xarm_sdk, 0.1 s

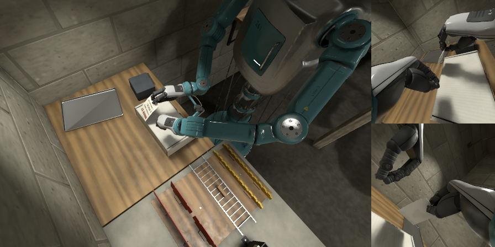R 583 19 199, 80 -15 -58, 60 10 80, 0, tips 15 42 124, 21 52 125, 4 53 125. L 568 141 169, -3 -25 -97, -80 59 -13, 0, tips 15 -44 124, 21 -54 125, 4 -50 125. Base. Camera 665 520 899, -22 -44 -87, -94 33 6
right.set_servo_cartesian([582.5, 18.5, 198.5, 126.1, 9.5, 86.3])
right.set_gripper_position(0)
right.move_thumb(15.3, 41.6, 123.5)
right.move_index(20.9, 52.3, 125.2)
right.move_middle(4.1, 52.8, 125.0)
left.set_servo_cartesian([568.2, 140.8, 169.4, -172.1, -12.6, -128.2])
left.set_gripper_position(0)
left.move_thumb(15.2, -43.7, 124.3)
left.move_index(21.1, -54.1, 125.3)
left.move_middle(3.7, -50.1, 124.9)
base.move(0.0, 0.0, 0.0)

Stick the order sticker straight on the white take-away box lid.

right.set_servo_cartesian([553.1, 46.7, 195.2, 127.2, 7.8, 93.5])
right.move_thumb(16.5, 51.1, 120.1)
right.move_index(20.3, 44.9, 122.2)
right.move_middle(4.1, 47.8, 123.0)
left.set_servo_cartesian([568.2, 140.9, 169.7, -172.1, -12.5, -128.2])
left.set_gripper_position(1)
left.move_thumb(15.3, -46.6, 123.6)
left.move_index(20.7, -52.3, 123.9)
left.move_middle(3.8, -49.0, 124.3)
base.move(0.1, 0.0, 0.0)
